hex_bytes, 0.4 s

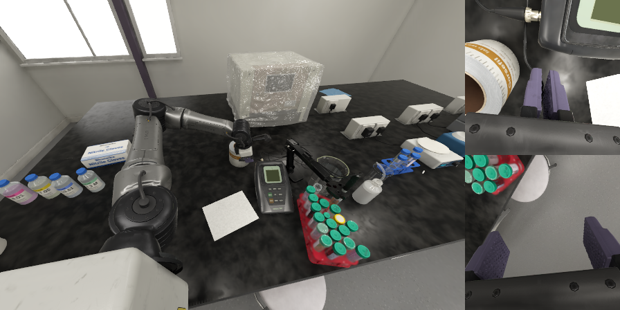R 451 307 10, -3 99 15, 85 11 -52, 94. L 78 525 514, 26 96 8, -1 8 -100, 7. Camera 643, 0 70 72, 100 0 0

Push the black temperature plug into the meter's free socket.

8008008008008008000009416E177099D761216FEF
